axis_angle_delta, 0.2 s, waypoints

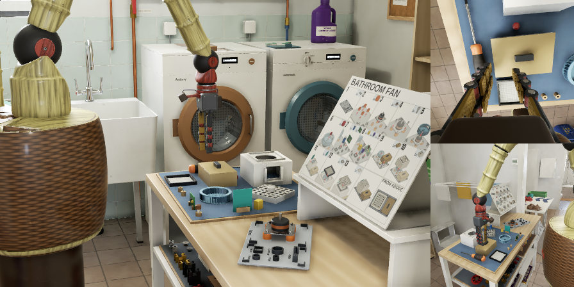R 574 -53 120, 1 -1 -100, -40 -91 1, 38. Base. Camera -640 -1631 616, 60 76 -24, 78 -62 0

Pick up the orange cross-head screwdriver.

position: 1.5 4.4 -1.3; rotation: 0.14 -0.01 0.99 4.7
